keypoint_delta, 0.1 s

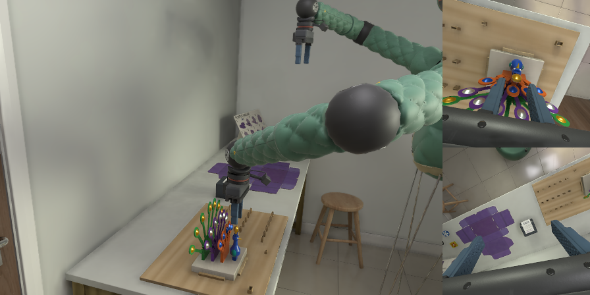R 342 24 1498, 0 100 0, -49 0 -87, 110. L 64 502 999, 0 100 0, -32 0 -95, 36. Camera 688, 1 26 96, 100 -3 0

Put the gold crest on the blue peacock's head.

R500500500500500500500500500 L501478494487499460512500536
